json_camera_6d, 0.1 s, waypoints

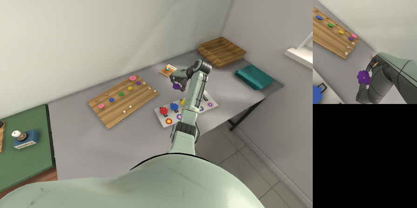R 136 -115 921, 0 58 81, -58 -66 47, 26, tips 23 26 129, 22 87 130, 8 55 76, -14 51 67. Base. Head 24 54. Camera 740, 0 -59 -81
{"arm": {"position": [0.136, -0.115, 0.921], "rotation": [-0.812, 0.473, -0.344, -0.584, -0.659, 0.473], "gripper": 0.026, "thumb": [0.023, 0.026, 0.129], "index": [0.022, 0.087, 0.130], "middle": [0.008, 0.055, 0.076], "ring": [-0.014, 0.051, 0.067]}, "base": [0.000, 0.000, 0.000], "head": [0.420, 0.944]}

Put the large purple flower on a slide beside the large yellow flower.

{"arm": {"position": [0.210, -0.102, 0.915], "rotation": [-0.753, 0.533, -0.386, -0.658, -0.610, 0.441], "gripper": 0.010, "thumb": [0.023, 0.032, 0.127], "index": [0.023, 0.080, 0.128], "middle": [0.008, 0.054, 0.076], "ring": [-0.014, 0.051, 0.067]}, "base": [0.000, 0.000, 0.000], "head": [0.410, 0.942]}
